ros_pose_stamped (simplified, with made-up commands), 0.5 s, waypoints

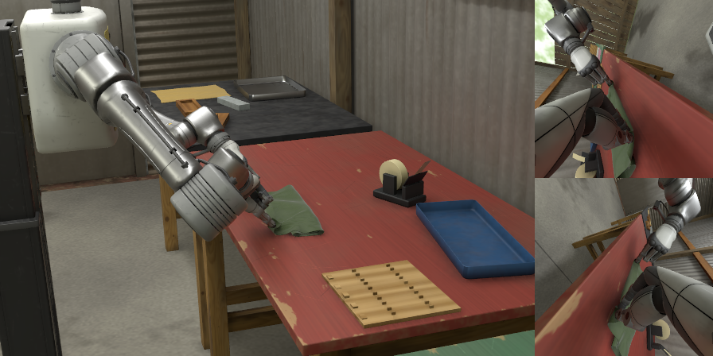R 458 -102 29, 61 -4 -79, 7 100 0, 0, tips 17 43 133, 19 58 134, 7 49 68, -11 47 60. L 471 108 29, 62 -4 -79, 7 100 0, 0, tips 17 -42 135, 18 -56 136, 7 -49 68, -11 -46 60. Base. Camera 49 -1749 680, 23 92 -31, 97 -25 -4
right_pose: {position: {x: 0.4576, y: -0.1021, z: 0.0289}, orientation: {x: 0.032, y: 0.945, z: -0.010, w: 0.324}}
right_gripper: {position: 0.0000}
right_thumb: {thumb_x: 0.0174, thumb_y: 0.0434, thumb_z: 0.1333}
right_index: {index_x: 0.0187, index_y: 0.0577, index_z: 0.1343}
right_middle: {middle_x: 0.0073, middle_y: 0.0486, middle_z: 0.0677}
right_ring: {ring_x: -0.0107, ring_y: 0.0467, ring_z: 0.0604}
left_pose: {position: {x: 0.4714, y: 0.1083, z: 0.0290}, orientation: {x: 0.033, y: 0.945, z: -0.010, w: 0.326}}
left_gripper: {position: 0.0000}
left_thumb: {thumb_x: 0.0169, thumb_y: -0.0416, thumb_z: 0.1354}
left_index: {index_x: 0.0181, index_y: -0.0565, index_z: 0.1360}
left_middle: {middle_x: 0.0072, middle_y: -0.0487, middle_z: 0.0677}
left_ring: {ring_x: -0.0108, ring_y: -0.0463, ring_z: 0.0600}
base: {forward: 0.0000, left: 0.0000, turn_left: 0.000}

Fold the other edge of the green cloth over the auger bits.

right_pose: {position: {x: 0.4472, y: -0.1077, z: 0.0327}, orientation: {x: 0.033, y: 0.945, z: -0.010, w: 0.324}}
right_gripper: {position: 0.0323}
right_thumb: {thumb_x: 0.0135, thumb_y: 0.0171, thumb_z: 0.1338}
right_index: {index_x: 0.0168, index_y: 0.0844, index_z: 0.1356}
right_middle: {middle_x: 0.0072, middle_y: 0.0471, middle_z: 0.0794}
right_ring: {ring_x: -0.0107, ring_y: 0.0431, ring_z: 0.0716}
left_pose: {position: {x: 0.4623, y: 0.1147, z: 0.0323}, orientation: {x: 0.033, y: 0.945, z: -0.010, w: 0.326}}
left_gripper: {position: 0.0331}
left_thumb: {thumb_x: 0.0127, thumb_y: -0.0172, thumb_z: 0.1339}
left_index: {index_x: 0.0161, index_y: -0.0842, index_z: 0.1349}
left_middle: {middle_x: 0.0067, middle_y: -0.0484, middle_z: 0.0776}
left_ring: {ring_x: -0.0108, ring_y: -0.0426, ring_z: 0.0709}
base: {forward: 0.0001, left: -0.0001, turn_left: 0.000}
